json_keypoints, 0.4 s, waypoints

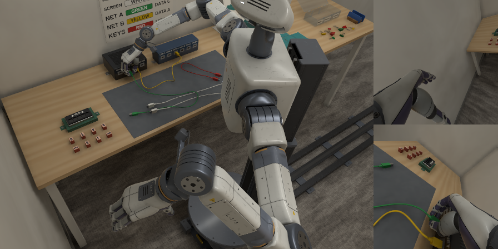R 521 -470 49, 4 4 -100, 88 47 5, 8, tips 16 36 124, 24 59 125, 7 58 125, -10 43 56, -22 42 51. L 397 484 428, 0 0 -100, -100 0 0, 96, tips 15 12 123, 21 -106 124, 4 -106 125, -13 -107 122, -28 -104 102. Base. Camera 344 806 1097, -7 -66 -75, -100 5 4
{"right": {"points": [515.8, -473.8, 169.0, 508.2, -476.2, 48.4, 533.1, -462.9, 49.9], "thumb": [16.4, 35.7, 124.4], "index": [24.2, 59.3, 125.0], "middle": [7.5, 58.5, 125.0], "ring": [-10.4, 43.2, 55.7], "little": [-21.9, 41.6, 50.8]}, "left": {"points": [396.6, 483.6, 548.4, 338.6, 483.6, 428.4, 454.6, 483.5, 428.4], "thumb": [15.0, 12.0, 123.1], "index": [21.1, -105.7, 124.2], "middle": [4.0, -106.2, 125.3], "ring": [-12.6, -106.9, 121.5], "little": [-28.1, -104.4, 102.2]}, "base": [0.0, 0.0, 0.000]}

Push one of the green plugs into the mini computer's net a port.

{"right": {"points": [518.3, -476.9, 169.6, 515.4, -478.4, 49.3, 532.1, -467.6, 50.4], "thumb": [18.1, 62.2, 113.2], "index": [21.4, 45.1, 119.3], "middle": [5.6, 46.7, 119.2], "ring": [-10.2, 42.7, 55.7], "little": [-21.4, 41.6, 50.7]}, "left": {"points": [396.5, 482.8, 549.0, 338.5, 482.9, 429.0, 454.5, 482.8, 428.9]}, "base": [-0.2, -0.1, 0.000]}
